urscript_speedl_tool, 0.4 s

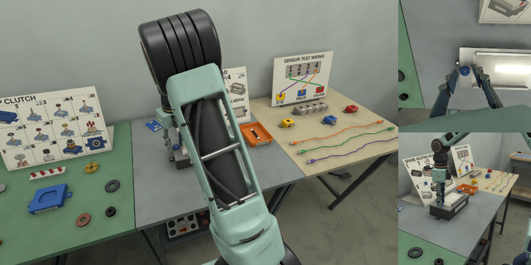R -101 553 538, 0 100 -1, 82 1 57, 44. Base. Camera 649, 0 67 74, 100 0 0

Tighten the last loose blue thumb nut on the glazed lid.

speedl(in_tool([-0.044, -0.010, -0.139, 0.00, 0.00, -0.08]), a=5)
rq_move(173)
set_base([0.000, 0.000, 0.000])
